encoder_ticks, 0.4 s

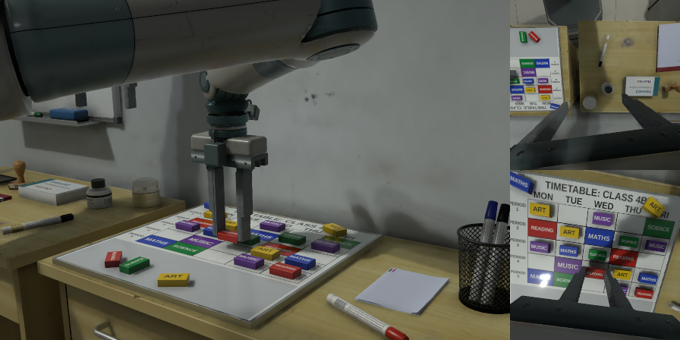R joints 102 45 -113 104 95 -74 -116, 602 -271 793, 0 0 -100, -14 -99 0, 43. L joints 106 17 -94 65 103 -97 48, 724 107 993, 0 0 -100, 0 100 0, 128. Torso joints 576. Base. Camera -201 -762 1107, 86 47 -22, 48 -88 -3
3205,2560,764,3227,3124,1207,731,43,3254,2244,981,2790,3224,942,2599,128,576,0,0,2048

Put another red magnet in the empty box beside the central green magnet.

3191,2558,761,3224,3112,1217,734,40,3254,2243,981,2790,3224,942,2599,128,576,0,0,2048
